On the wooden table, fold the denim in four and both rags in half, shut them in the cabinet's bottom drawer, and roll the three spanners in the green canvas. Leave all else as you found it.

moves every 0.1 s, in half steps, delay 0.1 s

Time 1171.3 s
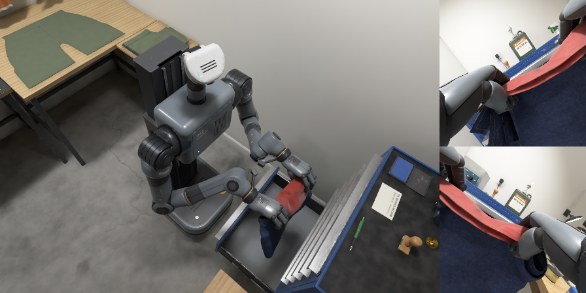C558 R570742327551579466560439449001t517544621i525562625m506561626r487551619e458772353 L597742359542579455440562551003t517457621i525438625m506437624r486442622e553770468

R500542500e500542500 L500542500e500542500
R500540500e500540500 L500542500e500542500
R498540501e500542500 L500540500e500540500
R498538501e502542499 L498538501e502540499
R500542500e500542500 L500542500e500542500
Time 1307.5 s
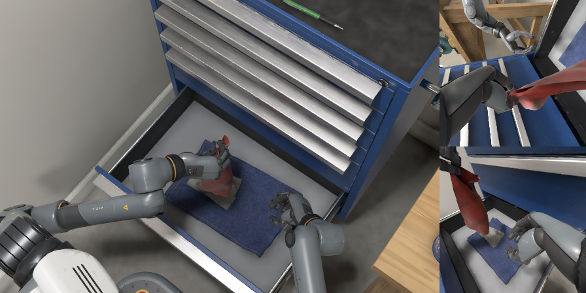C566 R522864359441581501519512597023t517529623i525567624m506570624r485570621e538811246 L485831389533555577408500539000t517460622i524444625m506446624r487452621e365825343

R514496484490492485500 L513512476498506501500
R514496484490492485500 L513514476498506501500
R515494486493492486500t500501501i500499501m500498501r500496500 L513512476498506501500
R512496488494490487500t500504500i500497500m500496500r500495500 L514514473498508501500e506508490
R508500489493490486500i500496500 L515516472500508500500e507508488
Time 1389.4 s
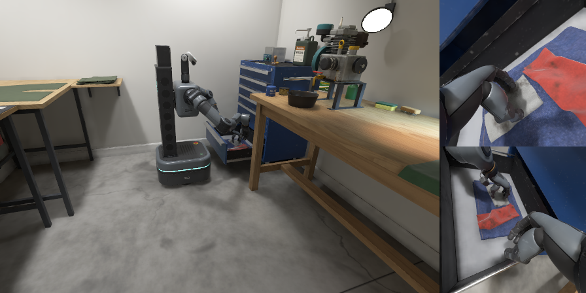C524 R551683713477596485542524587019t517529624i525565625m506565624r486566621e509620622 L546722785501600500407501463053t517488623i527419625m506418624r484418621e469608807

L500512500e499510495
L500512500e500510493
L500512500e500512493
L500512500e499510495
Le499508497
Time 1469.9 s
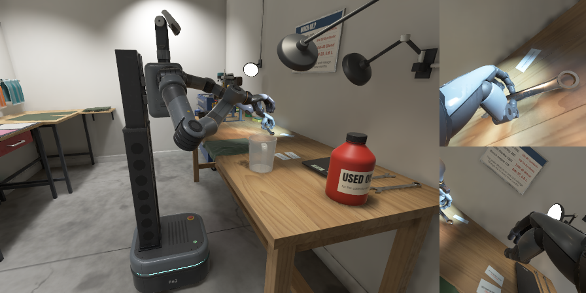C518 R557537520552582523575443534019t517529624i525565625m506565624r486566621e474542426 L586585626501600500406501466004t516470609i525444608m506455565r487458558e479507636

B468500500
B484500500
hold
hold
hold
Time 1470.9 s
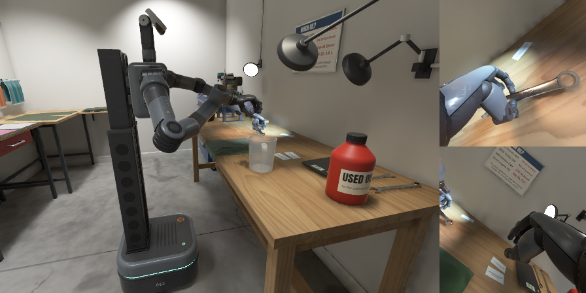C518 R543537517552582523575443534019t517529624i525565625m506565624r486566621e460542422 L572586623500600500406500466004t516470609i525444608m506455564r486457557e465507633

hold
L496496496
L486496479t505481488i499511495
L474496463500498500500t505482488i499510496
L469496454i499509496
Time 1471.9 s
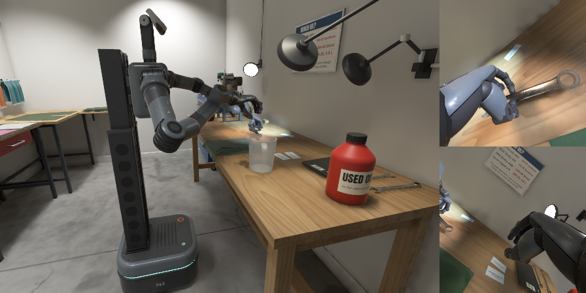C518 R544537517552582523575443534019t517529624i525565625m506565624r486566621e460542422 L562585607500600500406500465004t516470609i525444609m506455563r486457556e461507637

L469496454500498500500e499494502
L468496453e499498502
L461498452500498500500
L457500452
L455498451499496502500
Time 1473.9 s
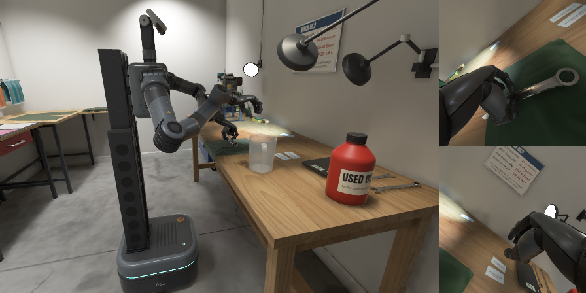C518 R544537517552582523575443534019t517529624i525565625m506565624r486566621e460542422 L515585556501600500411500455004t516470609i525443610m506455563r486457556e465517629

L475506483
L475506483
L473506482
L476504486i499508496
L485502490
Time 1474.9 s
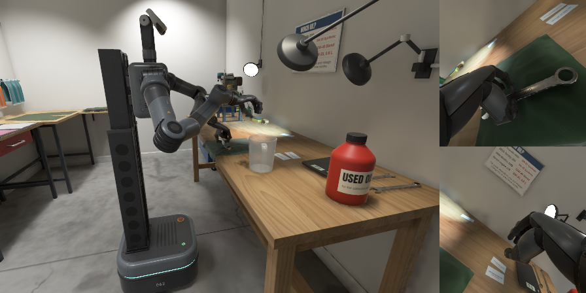C518 R544537517552582523575443534019t517529624i525565625m506565624r486566621e460542422 L506587550500600500411500455004t517469608i525442610m506455563r486457556e465521627

L504510502502498501500
L504512502i499512494
L504512500
L504510500
L502506501t503486493i499514492
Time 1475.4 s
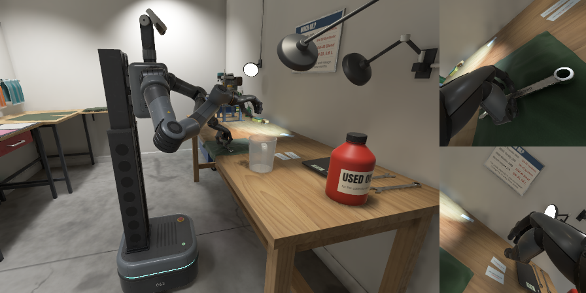C518 R544537517552582523575443534019t517529624i525565625m506565624r486566621e460542422 L508590551500600501411500454004t517468606i525439612m506455563r486457556e465522626

hold
Lt503490496i499511494r500501501
Lt502491496m500500501
hold
L500500500t502494498i499508495m500501503r500501502
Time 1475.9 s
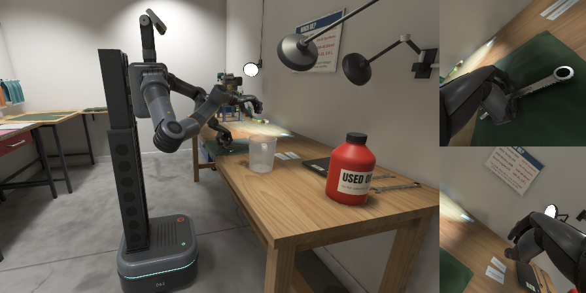C518 R544537517552582523575443534019t517529624i525565625m506565624r486566621e460542422 L508591551500600500411500454004t517468607i525440612m506455564r486457557e465523626

L498502499t501496499m500501504r500501503
L498504499
L500504500i499507496m500500503r500501503
L500504500t502494497
L498504499t502493497
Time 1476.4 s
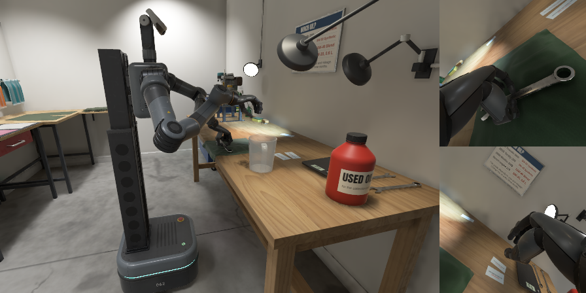C518 R544537517552582523575443534019t517529624i525565625m506565624r486566621e460542422 L508592551500600500411500454005t517469608i525441611m506456568r487459560e465523626

L498504499t502492497i499508495
L500498500
Lt502491497i499509495m500500499r500499499
Li499510494m500500498r500499498
Lt502490496
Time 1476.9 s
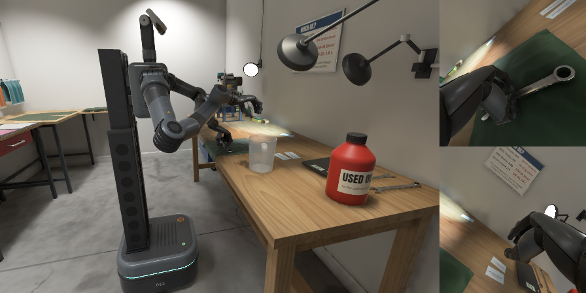C518 R544537517552582523575443534019t517529624i525565625m506565624r486566621e460542422 L508592551500600500411500454005t517469608i525441611m506456569r487459561e465523626

Lt502489495i499511493m500500498
hold
L500500500t502490496i499510494r500500499
Lt501496499i500505498
Lt500501500i500499500m500500501r500500501
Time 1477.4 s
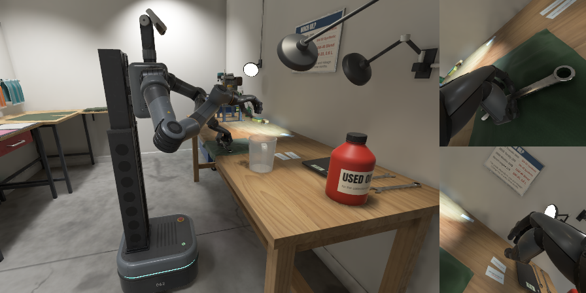C518 R544537517552582523575443534019t517529624i525565625m506565624r486566621e460542422 L508592551500600500411500454005t517469608i525441611m506456566r487458559e465523625

Lr500500501
Lt500502500i500498500
Lt500503500i500497500
Lt500505500i500494500
Lt500509500i501489499m500500504r500501503
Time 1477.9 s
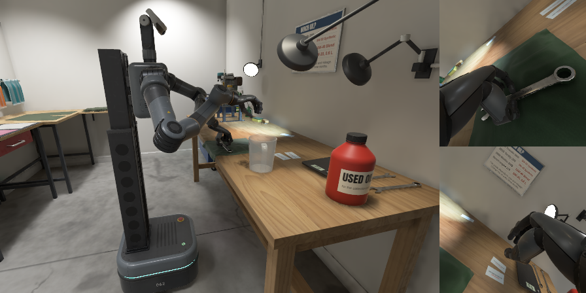C518 R544537517552582523575443534019t517529624i525565625m506565624r486566621e460542422 L508592551500600500411500454007t517471608i525439611m506456567r487458560e465523625

Lt500510500i501489499m500500505r500501505
Lt501506500m500500506r500501505
Li500497499m500500504r500501504
hold
hold
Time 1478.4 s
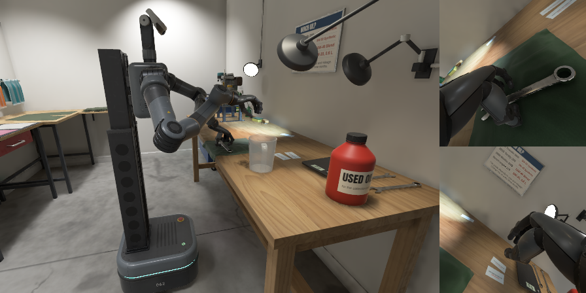C518 R544537517552582523575443534019t517529624i525565625m506565624r486566621e460542422 L508592551500600501411500454023t518481608i526427609m506456575r487460566e465523625

Lm500500501
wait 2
L500482500498502499500
L500462500
L499454502
L499456506499502502500t500498500i500502500
L506468537499508502500t500497499i500503499m500500499e481464538
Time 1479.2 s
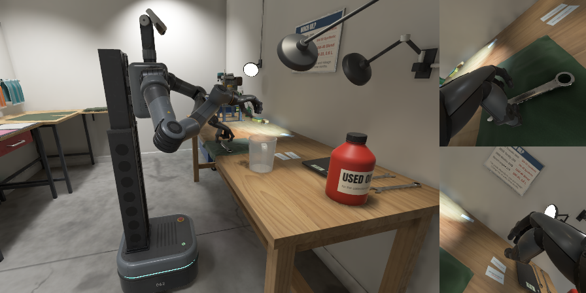C518 R544537517552582523575443534019t517529624i525565625m506565624r486566621e460542422 L508585551500600500411500455023t518481608i526427609m506456575r487460566e465521627

L512480571500512500500t500498500i500502500m500499500e459450565
L512486589500516500500t500497499i500503499m500500499
L513486591500516500500t500500501i500500501m500500501
L514486589500516500500
L513486587500518500500i500499500
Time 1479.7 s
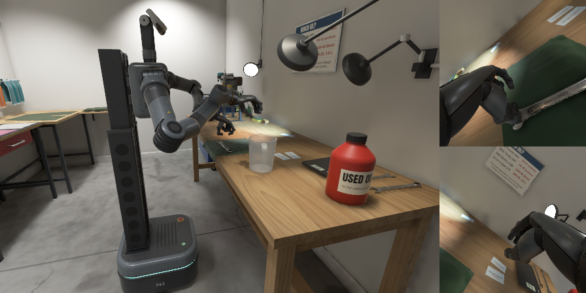C518 R544537517552582523575443534019t517529624i525565625m506565624r486566621e460542422 L510579568500600499406499465018t518478607i526430609m506456574r487460566e453509642

L513486587500518500500e428446542
L514486589500516500500e435446532
L514486589500516500500t500500499e433452527
L514488589500516500500e437456518
L515490583501516498500
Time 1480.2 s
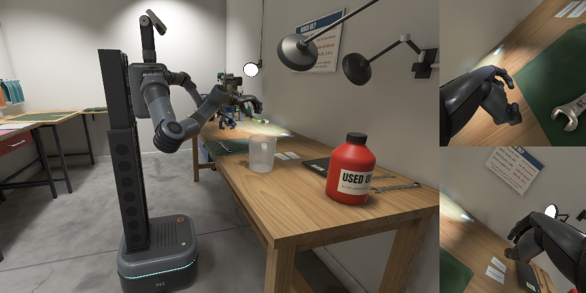C518 R544537517552582523575443534019t517529624i525565625m506565624r486566621e460542422 L514576592499600499402499481019t518479608i526429609m506456575r487460566e434496653

L514496580500514500500
L515500579500514500500
L517500578500516500500
L516500580500516500500
L515500577500514500500
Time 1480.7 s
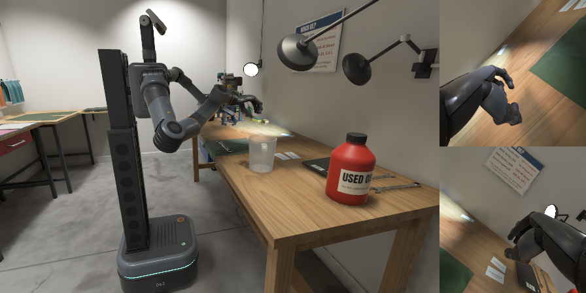C518 R544537517552582523575443534019t517529624i525565625m506565624r486566621e460542422 L519574615500600499400500496019t518478607i526429609m506456575r487460566e422488655

L515500577500514500500
L515500579500514500500
L515500579502516501500
L515500579502516501500
L515500579500514500500e521482495
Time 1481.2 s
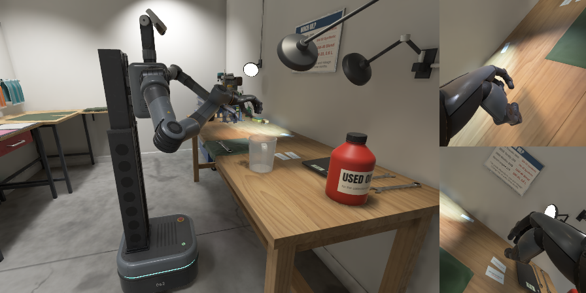C518 R544537517552582523575443534019t517529624i525565625m506565624r486566621e460542422 L523575638499600499401499512019t518478607i526429609m506456575r487460566e422483655

L515500574500514500500e525486495
L509498545
L503500513502504501500
hold
hold
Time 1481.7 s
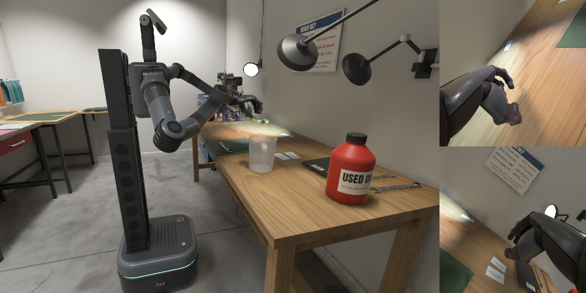C518 R544537517552582523575443534019t517529624i525565625m506565624r486566621e460542422 L526575651499600500402500520019t518478607i526429609m506456575r487460566e425482654

hold
hold
hold
Le487518505
Le483530507
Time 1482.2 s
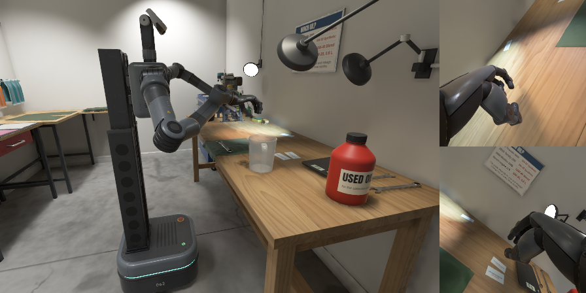C518 R544537517552582523575443534019t517529624i525565625m506565624r486566621e460542422 L526574650499600500402499520019t518478607i526429609m506456575r487460566e424483654

Le481530506
Le484530505
Le487528505
Le489528504
Le485532504
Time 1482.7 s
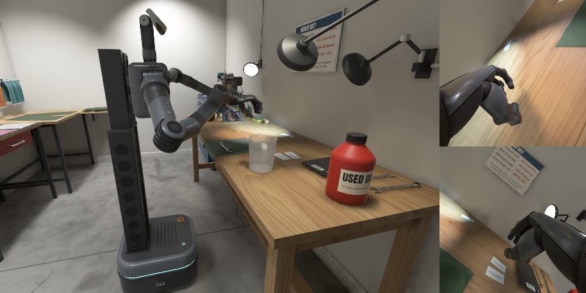C518 R544537517552582523575443534019t517529624i525565625m506565624r486566621e460542422 L526575650499600500402499520019t518478607i526429609m506456575r487460566e421490656

Le485534504
Re500500500 Le486534502
Le487538500
Le489542499
Le486544497
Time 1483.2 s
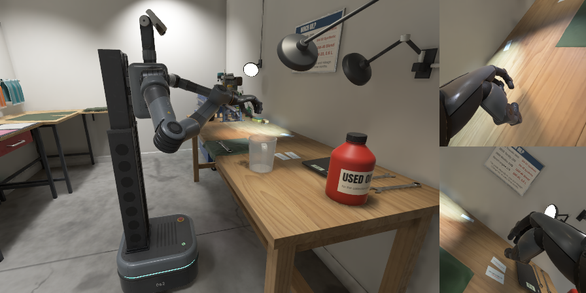C518 R544537517552582523575443534019t517529624i525565625m506565624r486566621e460542422 L526575650499600500402499520019t518478607i526429609m506456575r487460566e417499656

Le487546496
Le490554493
Le489556490
Le491542491
L500500500
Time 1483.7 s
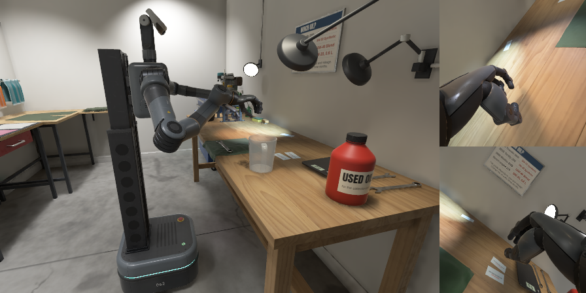C518 R544537517552582523575443534019t517529624i525565625m506565624r486566621e460542422 L526575650500600499402500520019t518478607i526429609m506456575r487460566e414513655

hold
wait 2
B500500498
B501500492
B502500481
B503500469
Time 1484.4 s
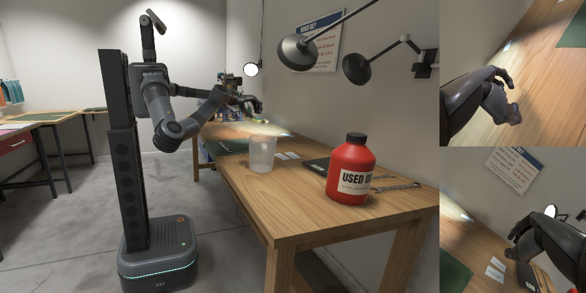C518 R544537516552582523575443533019t517529624i525565625m506565624r486566621e459542422 L527575650499600500402500520019t518478607i526429609m506456575r487460566e415515654

R502500496 L502500496 B504500459
B506500451
R499500497 B507500444
L503500499 B507500437
B507499430
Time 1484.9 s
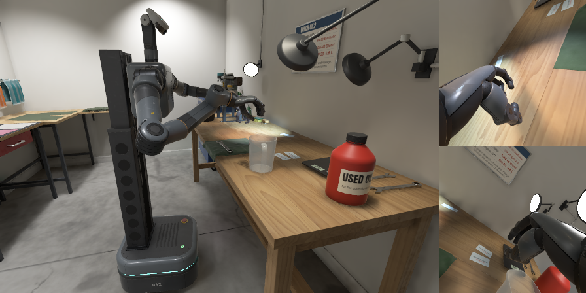C518 R543537494555582514579443521019t517529624i525565625m506565624r486566621e445542415 L547575629499600500406500535019t518478607i526429609m506456575r487460566e438515651

R499500497 B508499426
L499498497 B509499423
B509499421
B509499419
B509499420
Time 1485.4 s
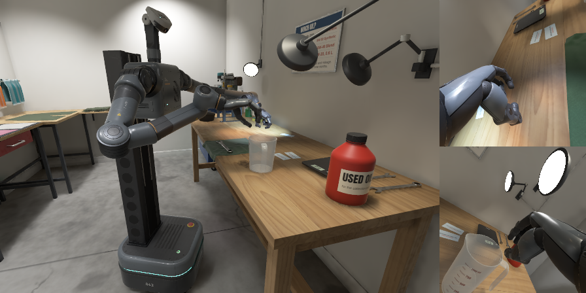C518 R532537454557582497582443496019t517529624i525565625m506565624r486566621e411542408 L578575580499600500422499562019t518478607i526429609m506456575r487460566e484515633

B509499422
B508499425
B507499431
B507499436
B507499443
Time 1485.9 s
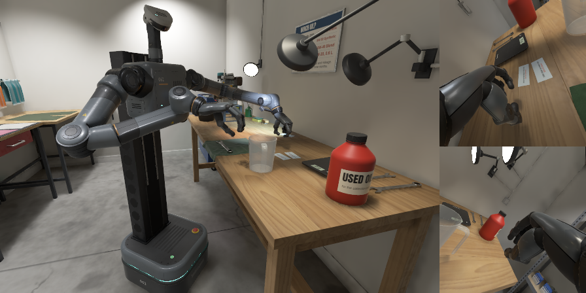C518 R513537424554582482578443475019t517529624i525565625m506565624r486566621e388542411 L590575535499600500440499580019t518478607i526429609m506456575r487460566e510515613

B506499452
R502500501 B504500461
L500500504 B503500470
B502500479
B501500490
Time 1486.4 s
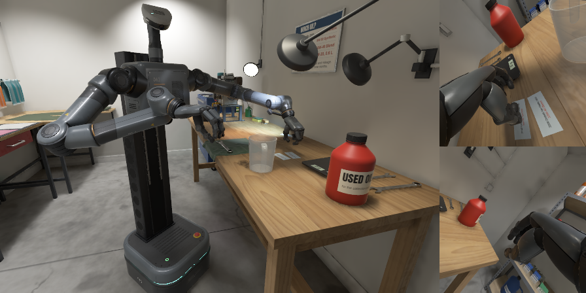C518 R497537407551582473572443462019t517529624i525565625m506565624r486566621e371542416 L592575503499600500455499589019t518478607i526429609m506456575r487460566e526515594

R502500501 L501500503 B504500498
B513500501
B525500501
R506504496 B537500501
B547500501
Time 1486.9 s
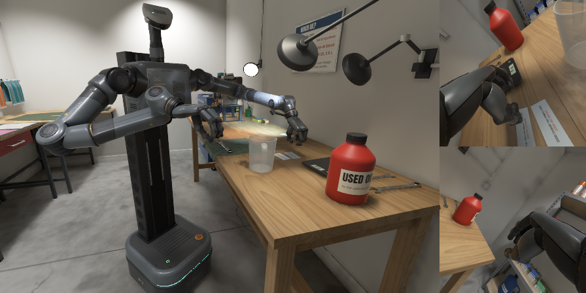C518 R499536403550582472571442460019t517529624i525565625m506565624r486566621e374542413 L595574497500600500457500590019t518478607i526429609m506456575r487460566e532515589

B555500502
B560500502
B563500501
B564500501
B562500501
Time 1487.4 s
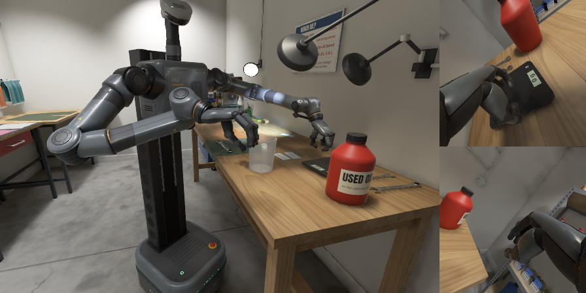C518 R523537384550582472572443460019t517529624i525565625m506565624r486566621e398542394 L619575478499600500457500590019t518478607i526429609m506456575r487460566e555515570

B556500501
B549500500
B540500500
B529500500
B517500500
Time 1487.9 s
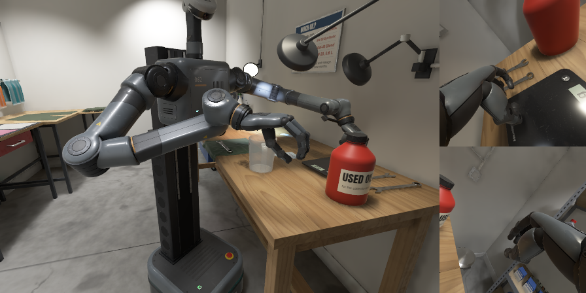C518 R546538365550582472572443460019t517529624i525565625m506565624r486566621e420542376 L643575460499600500457499590019t518478607i526429609m506456575r487460566e578515552

hold
hold
hold
hold
hold
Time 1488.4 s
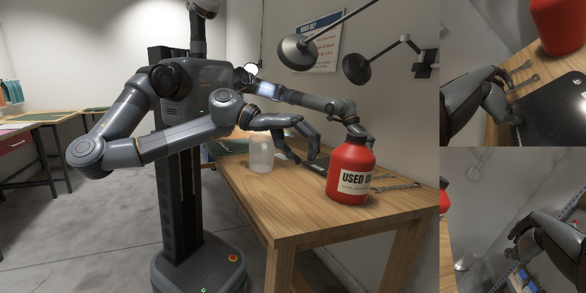C518 R549537363550582472572443461019t517529624i525565625m506565624r486566621e424542373 L645574458499600500457500590019t518478607i526429609m506456575r487460566e581515549

hold
hold
hold
hold
hold
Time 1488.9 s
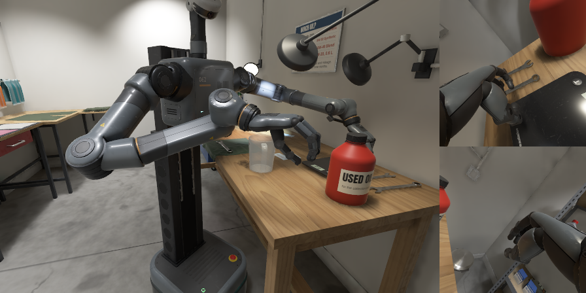C518 R549537363550582472572443460019t517529624i525565625m506565624r486566621e424542373 L645574458499600500457500590019t518478607i526429609m506456575r487460566e581515549

L511504478500502500500
L522506460500504500500
L525508450500504500500
L526506448500504500500
L525506450501504498500
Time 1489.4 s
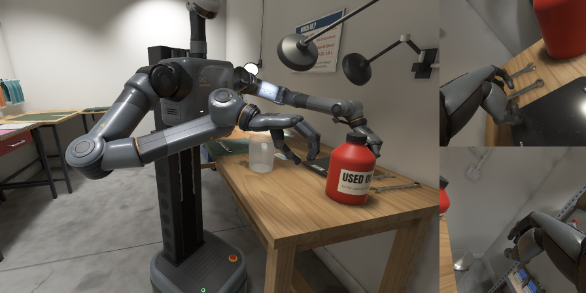C518 R549537363550582472572443460019t517529624i525565625m506565624r486566621e424542373 L650576449499600500459499591019t518478607i526429609m506456575r487460566e585520538

L524506452499504497500
L524508452500506500500
L526506453500506500500
L525506450
L523508453499504497500
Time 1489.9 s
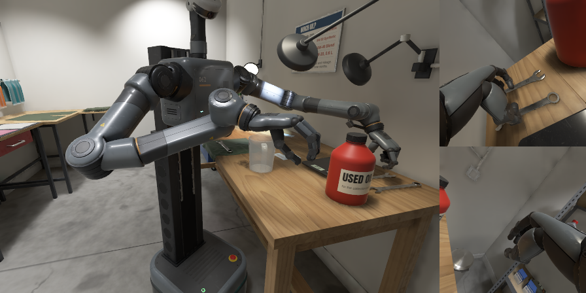C518 R549537363550582472572443460019t517529624i525565625m506565624r486566621e424542373 L657578436499600500464499593019t518478607i526429609m506456575r487460566e590523522

L521514461
L520522470500502500500
L519528476500502500500
L516528477
L510516485
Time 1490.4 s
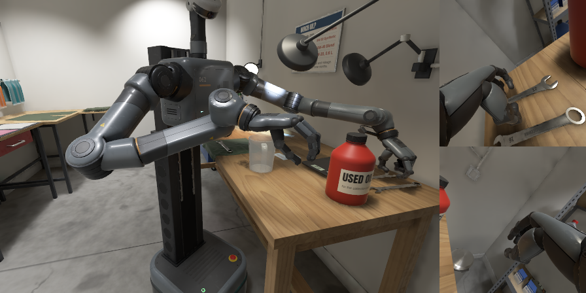C518 R549537363550582472572443460019t517529624i525565625m506565624r486566621e424542373 L662583426499600500466500594019t518478607i526429609m506456575r487460566e591525507

hold
hold
hold
hold
hold
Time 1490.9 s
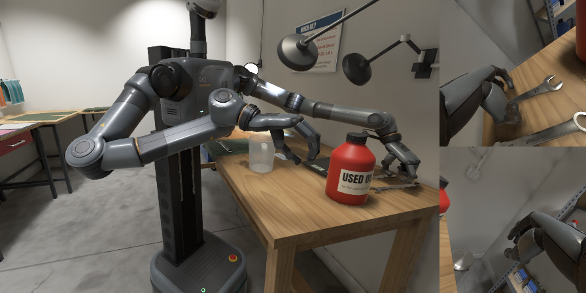C518 R549537363550582472572443460019t517529624i525565625m506565624r486566621e424542373 L663584425500600500466500594019t518478607i526429609m506456575r487460566e591525506

L503512499500502500500
L504524500
L505528498
L507524499
L503514499
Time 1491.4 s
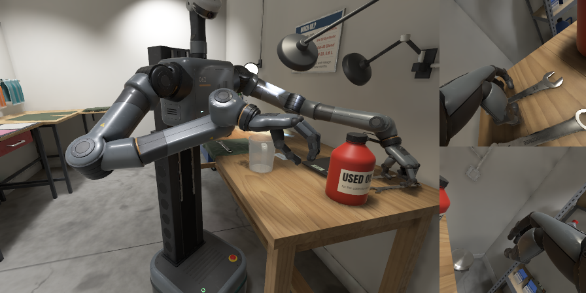C518 R549537363550582472572443460019t517529624i525565625m506565624r486566621e424542373 L664589425500600500467500594019t518478607i526429609m506456575r487460566e590526503

L500504500
L500500500
hold
hold
L500500500
L500502500
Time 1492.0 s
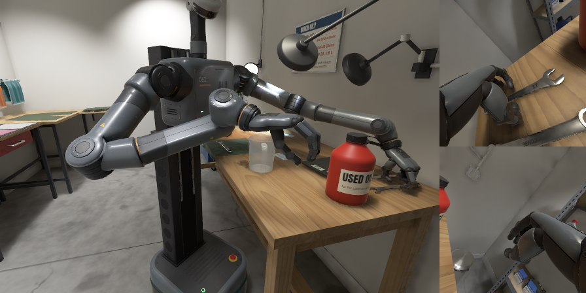C518 R549537363550582472572443460019t517529624i525565625m506565624r486566621e424542373 L665591425500600500467500594019t518478607i526429609m506456575r487460566e590526502

L500504500
L500506500
L500506500
L500506500
L500506500
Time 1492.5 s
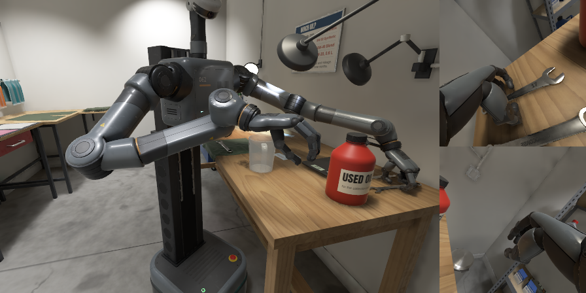C518 R549537363550582472572443460019t517529624i525565625m506565624r486566621e424542373 L665592425500600500467500594019t518478607i526429609m506456575r487460566e589526501

L500506500
L500506500
L500506500501500498500
L499506502
L499506502i500500501
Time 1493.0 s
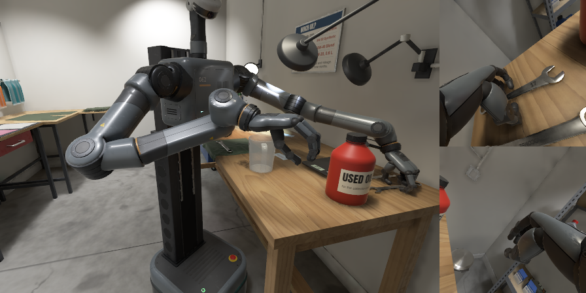C518 R549537363550582472572443460019t517529624i525565625m506565624r486566621e424542373 L665593424501600500467500594019t518478607i526429608m506456575r487460566e589527500

L500500500
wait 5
Li500499501
L501502503
hold
hold
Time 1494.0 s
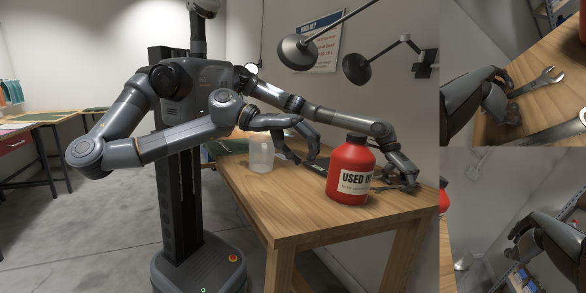C518 R549537363550582472572443460019t517529624i525565625m506565624r486566621e424542373 L665593424501600500467500594019t518478607i526429609m506456575r487460566e589527500

Lt500498500i500502500
Lt500496501i500505500
hold
Lt500496500i500505500
Li500505500
Li500505500
Lt500498500i500505500
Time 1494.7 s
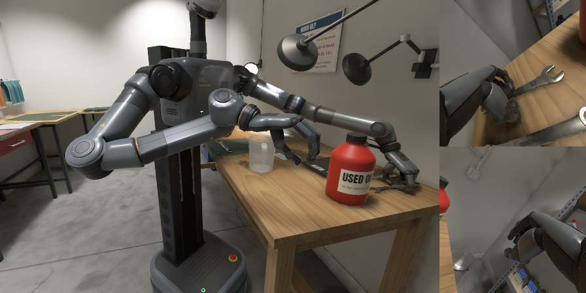C518 R549537363550582472572443460019t517529624i525565625m506565624r486566621e424542373 L665593425501600500467500594011t518473607i526436609m506456575r487460566e589527500

Lt500497500i500505500
Lt500497500i500505500
Lt500497500i500505500
Lt500500499i500501499m500500499
Lt500495498i499505497m500500497r500499498
